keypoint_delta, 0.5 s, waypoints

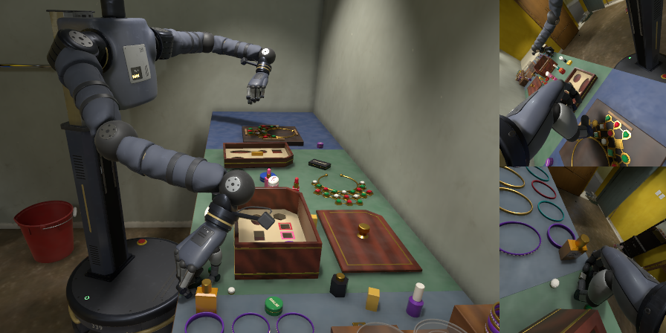R -88 514 560, -4 100 -4, -70 -5 -72, 9, tips 17 30 106, 18 64 108, 6 44 74, -10 40 66, -21 39 60. L 22 352 1501, -2 100 -5, 38 5 93, 16, tips 17 -25 106, 17 -69 107, 6 -43 74, -10 -40 66, -22 -39 60. Base. Camera 1290, 1 39 92, 100 -2 0

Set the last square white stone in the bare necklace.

R499503500494500494507501506t501505501i501490500m500500500r500500500l500500500 L500500500502500504498500496t500500500i500500500m500500500l500500500 B500500500
